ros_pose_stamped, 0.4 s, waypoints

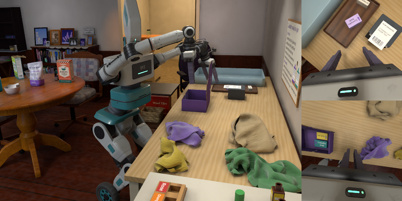R 557 -98 231, 8 3 -100, 33 -94 0, 16. L 431 450 108, 19 34 -92, 90 -43 2, 89. Base. Camera 1245 -1409 609, -56 76 -31, 81 59 -3
right_pose: {position: {x: 0.5567, y: -0.0980, z: 0.2314}, orientation: {x: -0.985, y: -0.166, z: -0.044, w: 0.008}}
right_gripper: {position: 0.0158}
left_pose: {position: {x: 0.4312, y: 0.4504, z: 0.1080}, orientation: {x: -0.829, y: -0.524, z: -0.172, w: 0.095}}
left_gripper: {position: 0.0887}
base: {forward: 0.0000, left: 0.0000, turn_left: 0.000}

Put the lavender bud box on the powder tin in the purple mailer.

right_pose: {position: {x: 0.5568, y: -0.0979, z: 0.2315}, orientation: {x: -0.985, y: -0.166, z: -0.044, w: 0.008}}
left_pose: {position: {x: 0.5297, y: 0.5854, z: 0.1059}, orientation: {x: -0.730, y: -0.660, z: -0.130, w: 0.116}}
base: {forward: 0.0000, left: 0.0001, turn_left: 0.000}
